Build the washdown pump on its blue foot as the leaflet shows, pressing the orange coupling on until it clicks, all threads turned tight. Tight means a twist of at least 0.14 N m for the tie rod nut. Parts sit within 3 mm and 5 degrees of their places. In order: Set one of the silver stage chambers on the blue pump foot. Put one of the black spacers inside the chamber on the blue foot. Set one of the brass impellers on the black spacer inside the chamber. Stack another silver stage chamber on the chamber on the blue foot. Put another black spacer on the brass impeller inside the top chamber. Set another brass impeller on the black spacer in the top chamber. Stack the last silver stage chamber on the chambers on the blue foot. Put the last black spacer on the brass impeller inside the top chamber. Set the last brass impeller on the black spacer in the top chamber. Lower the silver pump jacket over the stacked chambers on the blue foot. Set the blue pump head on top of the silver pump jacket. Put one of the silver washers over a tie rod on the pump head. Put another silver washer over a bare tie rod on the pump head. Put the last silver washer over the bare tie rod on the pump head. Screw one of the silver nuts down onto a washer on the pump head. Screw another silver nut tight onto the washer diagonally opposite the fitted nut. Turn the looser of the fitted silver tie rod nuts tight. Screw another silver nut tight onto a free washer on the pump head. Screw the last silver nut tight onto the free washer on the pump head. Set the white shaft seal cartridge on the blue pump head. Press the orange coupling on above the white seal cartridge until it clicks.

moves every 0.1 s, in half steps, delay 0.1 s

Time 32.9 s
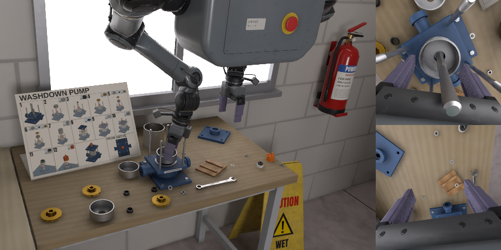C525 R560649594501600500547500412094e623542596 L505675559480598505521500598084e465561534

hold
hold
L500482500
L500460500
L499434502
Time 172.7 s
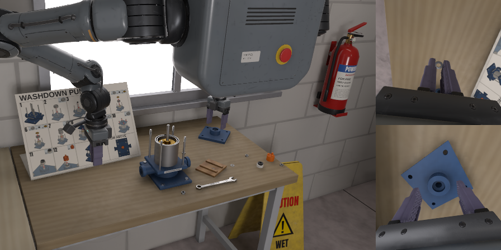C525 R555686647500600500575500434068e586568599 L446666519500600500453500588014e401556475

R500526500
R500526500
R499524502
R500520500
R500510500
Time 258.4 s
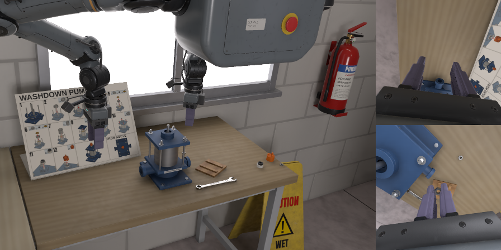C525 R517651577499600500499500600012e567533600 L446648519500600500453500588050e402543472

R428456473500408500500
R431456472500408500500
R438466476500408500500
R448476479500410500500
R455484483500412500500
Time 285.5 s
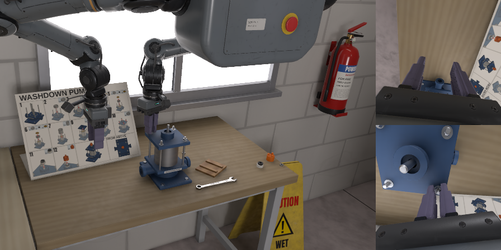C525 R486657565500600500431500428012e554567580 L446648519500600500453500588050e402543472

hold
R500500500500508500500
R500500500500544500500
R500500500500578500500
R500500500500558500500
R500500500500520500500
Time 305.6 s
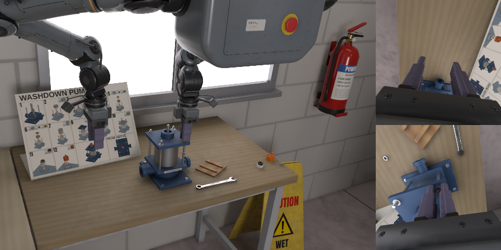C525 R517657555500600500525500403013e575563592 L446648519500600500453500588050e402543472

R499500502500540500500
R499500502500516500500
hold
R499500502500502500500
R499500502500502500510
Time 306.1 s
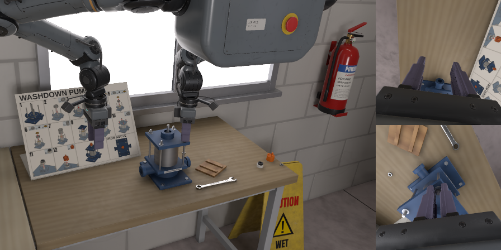C525 R517657555500600500502500400013e576564591 L446648519500600500453500588050e402543472

R499500502500502500508
hold
hold
hold
hold
hold
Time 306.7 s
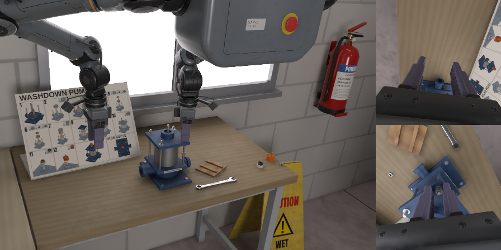C525 R517657555500600500501500400021e576564591 L446648519500600500453500588050e402543472

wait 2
R504482502e495476513
R512466504500500500507e497458523
R540468515502498501500e530464525
R570482522500496500500e566474524
R589502529500490500500
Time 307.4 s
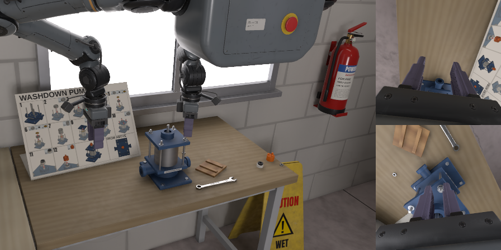C525 R523652557500600501502501400021e582556596 L446648519500600500453500588050e402543472

R592520531500482500500
R591530528498482499500
R591534528498486499500
R590534530500488500500
R590534530500488500500e589482486
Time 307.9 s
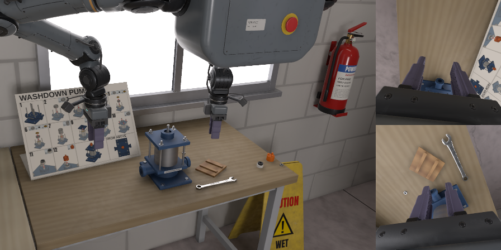C525 R548658566500600500516500401028e609554596 L446648519500600500453500588050e402543472

R590536530500488500500e584480483
R591536533502488501500e582480478
R593534529500488500500e577480475
R590534530500488500500e570480474
R590536530500488500500e562482474
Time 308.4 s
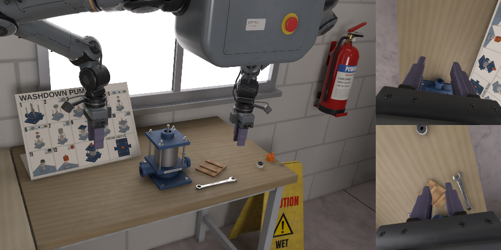C525 R574668574500600500527500404028e631549590 L446648519500600500453500588050e402543472

R590536530500486500500e553484474
R590534530500486500500e548486474
R590534530500488500500e539488478
R589534529500486500500e536494474
R589536529502482501500e533500472
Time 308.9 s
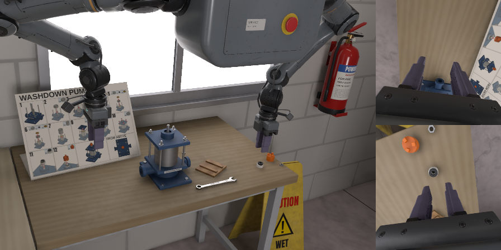C525 R599678583500600500539500408028e643546583 L446648519500600500453500588050e402543472

R585538527502486501500
R577536525500492500500
R553530519
R531526510
R512516504
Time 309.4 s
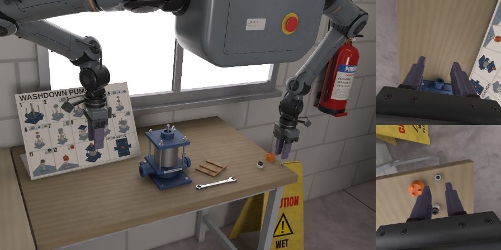C525 R617686589500600500547500412028e646547580 L446648519500600500453500588050e402543472

hold
hold
hold
R500504500500492500500
R500510500500482500500
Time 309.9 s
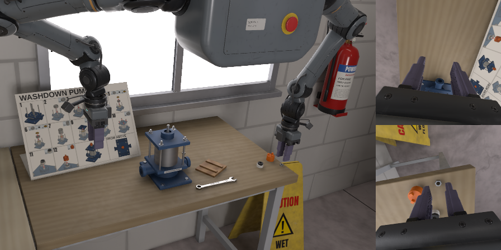C525 R619689589500600500549500413028e645548580 L446648519500600500453500588050e402543472

R500514500500474500500
R502516501500470500500e494516499
R502514501500472500500e497514496
R502512501500478500500e493510501
R499514502500484500500
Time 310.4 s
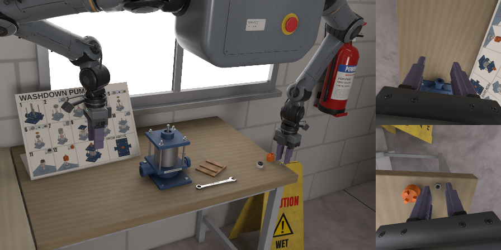C525 R619693590500600500569500427028e643552580 L446648519500600500453500588050e402543472

R500518500500490500500
R501520498
R501516498
R499508502
hold
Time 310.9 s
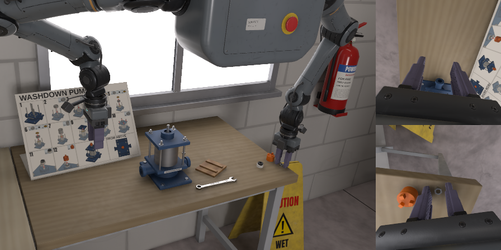C525 R619697590500600500572500430028e640555581 L446648519500600500453500588050e402543472

hold
R500500500500500500482
hold
hold
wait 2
R500500500500500500497
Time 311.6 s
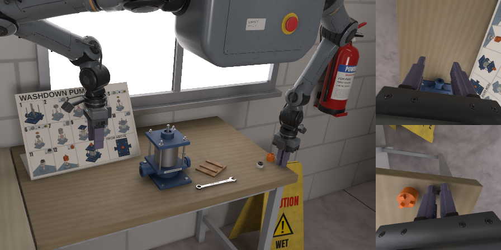C525 R619697590500600500572500430012e640555581 L446648519500600500453500588050e402543472

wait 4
R500480500
R496460498
R484438500
R466424495500496500500
R451432494500474500500
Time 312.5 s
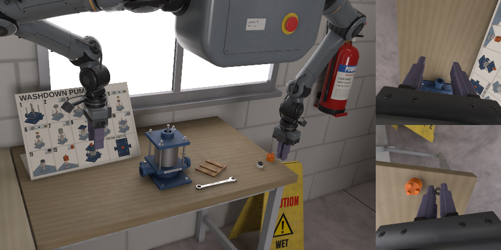C525 R615684589500600500572500431012e646546580 L446648519500600500453500588050e402543472

R445448493500450500500
R436460493500428500500
R430468492500414500500
R418470488498408499500
R407470487498408499500
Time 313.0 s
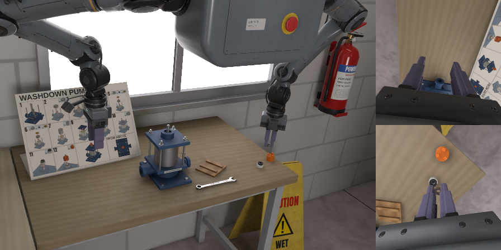C525 R597673587500600500600500493012e643543584 L446648519500600500453500588050e402543472

R401472490500410500500
R401472490500410500500
R400470487500410500500
R400472487500410500500
R400472487500410500500e409496540
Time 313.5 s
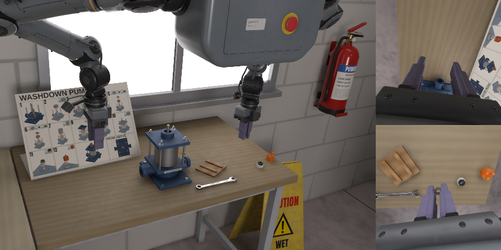C525 R569665583500600500570500572012e624544595 L446648519500600500453500588050e402543472

R400470487500410500500e401490538
R402470488500410500500e397486531
R402472488498412499500
R400472487498412499500
R400472487500410500500
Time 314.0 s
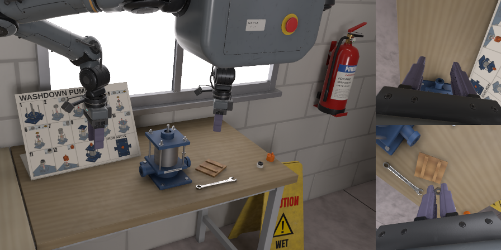C525 R542657580500600500491500600012e596541602 L446648519500600500453500588050e402543472

R402470488500408500500
R406472489500408500500
R417476490500408500500
R430482490500412500500
R436486493500426500500e429474485
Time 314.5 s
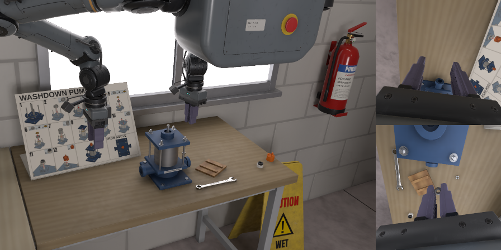C525 R520650577500600500423500563012e574535602 L446648519500600500453500588050e402543472

R438488492500446500500e439480483
R449496493499472502500e456492485
R466504496
R484506500500500500500
R496502500
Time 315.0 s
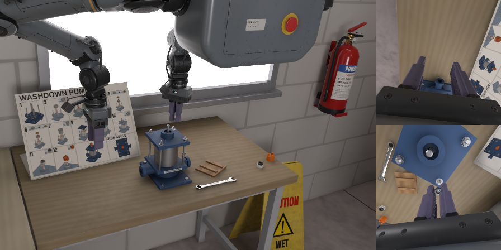C525 R506649576500600500406500534012e559532597 L446648519500600500453500588050e402543472

hold
hold
R499510497
R499520497
R501522498
R500520500
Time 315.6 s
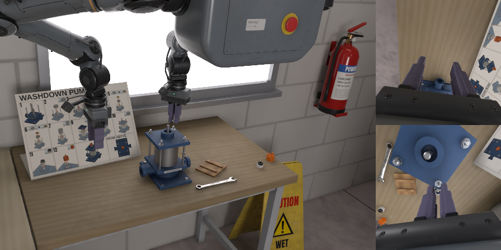C525 R506652575500600500406500535012e558534597 L446648519500600500453500588050e402543472

R499518502
R498516499
R501514498
R500510500
R500506500500500500497
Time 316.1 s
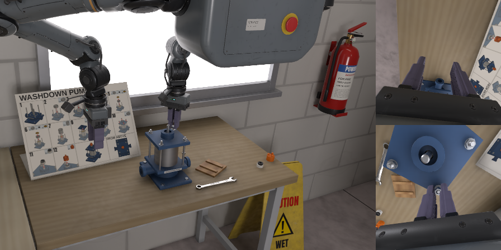C525 R506656575500600500406500535012e558537596 L446648519500600500453500588050e402543472

R502502501
hold
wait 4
R502502501500542500500
R502502501500586500500
R502502501500602500500
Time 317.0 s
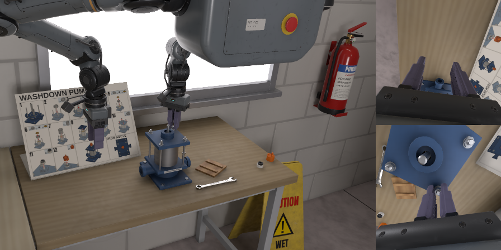C525 R506656575500600500416500554012e560540596 L446648519500600500453500588050e402543472

R502502501500604500500
R502502501498604499500
R503502499498604499500
R503502499500604500500
R503502499500604500500
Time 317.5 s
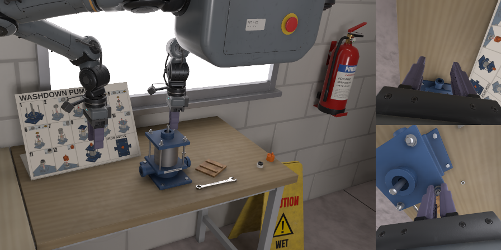C525 R506656575500600500498500600012e566549595 L446648519500600500453500588050e402543472

R503502499500602500500
R501502498500602500500
R501502498500602500500
R501502498498604499500
R501502498498602499500e514524491
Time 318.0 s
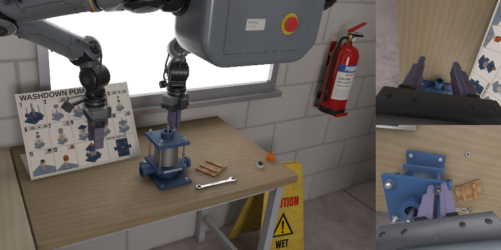C525 R506656576500600500582500557012e571558593 L446648519500600500453500588050e402543472

R501502498500602500500
R501502498500602500500
R501502498500602500500e506512494
R501500498500604500500e501502498
R499500497500604500500e499496502
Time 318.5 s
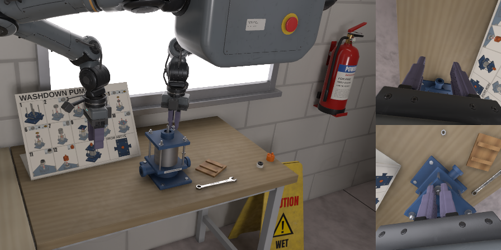C525 R506657576500600501593500464012e573562591 L446648519500600500453500588050e402543472

R499500497499602502500e500502500
R499500497499602502500e499498502
R499500497500602500500
R499500497500602500500e498500499
R498500499499604502500e500500500
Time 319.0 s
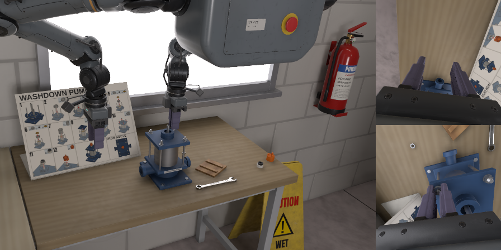C525 R506657575500600501532500405012e573563591 L446648519500600500453500588050e402543472

R498500499499604502500e499498502
R498500499500602500500e500500500
R498500499500594500500e499496502
R500500500499560502500
R500500500500522500500
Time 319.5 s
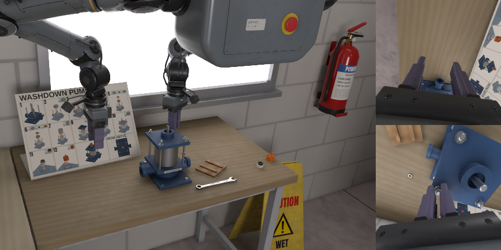C525 R506657575500600500437500422012e573562591 L446648519500600500453500588050e402543472

hold
hold
R500500500499500502508
R500498500500492500500
R500498500500454500500
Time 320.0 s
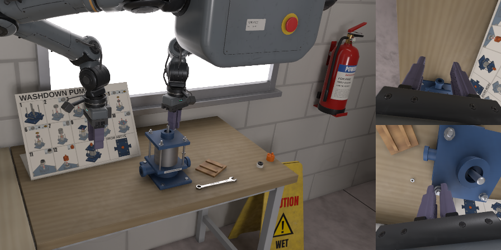C525 R506657575500600500434500425012e573562591 L446648519500600500453500588050e402543472

R500498500500414500500e487472511
R500498500500398500500
R497498501500396500500
R498500499500394500500
R501500498500394500500e481468510
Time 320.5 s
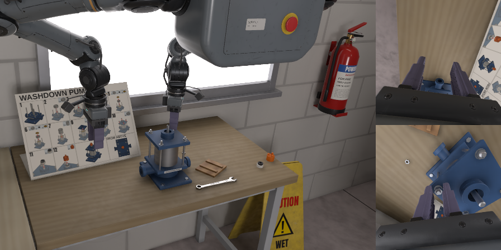C525 R506656575500600500511500401020e569555594 L446648519500600500453500588050e402543472

R502500501500394500500
R501500503500394500500
R500500500500394500500
R499500497500394500500e476464503
R500500500500396500500
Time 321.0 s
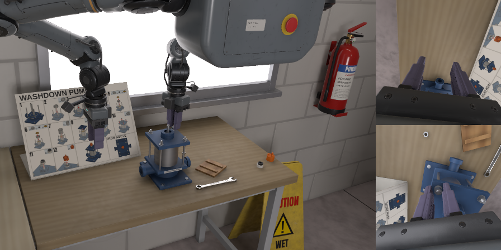C525 R506657575500600500590500456020e564546596 L446648519500600500453500588050e402543472

R500500500500396500500
R500500500500394500500
R500498500500394500500
R500498500500394500500e491488500
R500500500500394500500e500500500
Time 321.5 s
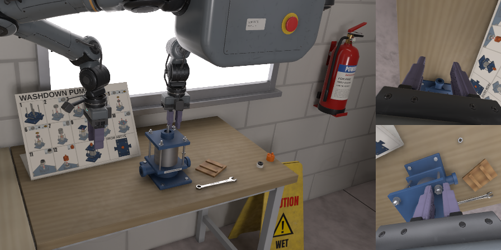C525 R506656575500600500585500553020e559539596 L446648519500600500453500588050e402543472

R500500500500394500500e500502500
R500500500500394500500e500500500
R500500500500394500500e500500500
R500500500500394500500e500500500
R500500500500394500500e500500500
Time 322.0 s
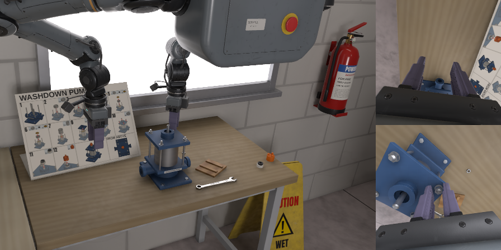C525 R506656575500600500501500600020e559539596 L446648519500600500453500588050e402543472

R500500500500394500500e500498500
R500500500500396500500e500500500
R500500500500396500500e500500500
R500500500500394500500e500500500
R500500500500400500500
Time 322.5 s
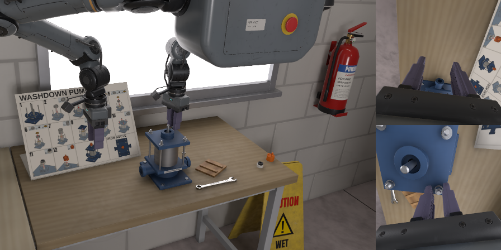C525 R506656575500600500416500555020e559539596 L446648519500600500453500588050e402543472

R500500500500438500500
hold
hold
R500500500500500500489
hold
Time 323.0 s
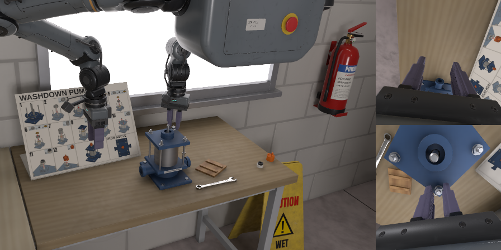C525 R506656575500600500402500520020e557537596 L446648519500600500453500588050e402543472

hold
hold
R502500501500508500500
R502500501500546500500
R502500501500584500500
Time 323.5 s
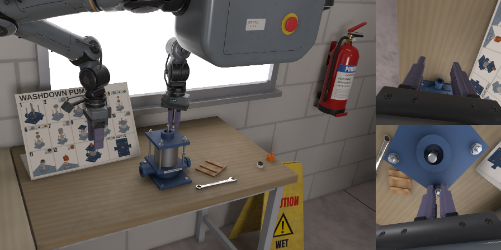C525 R506656575500600500406500534012e559538596 L446648519500600500453500588050e402543472

R502500501500602500500
R502500501500606500500
R502500501500606500500
R502500501500606500500
R503500499500606500500
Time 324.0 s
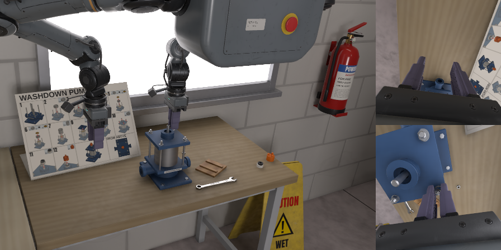C525 R506656575500600500477500597012e565548596 L446648519500600500453500588050e402543472

R503500499500606500500
R503500499500606500500
R501500498500604500500
R501500498498606499500
R501500498497606501500
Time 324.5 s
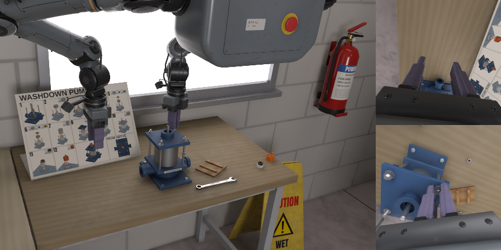C525 R506656576500600500570500571012e570557593 L446648519500600500453500588050e402543472

R501500498500606500500
R501500498500606500500e509522491
R501500498500604500500
R501500498500604500500e502506496
R501500498500606500500e500500500
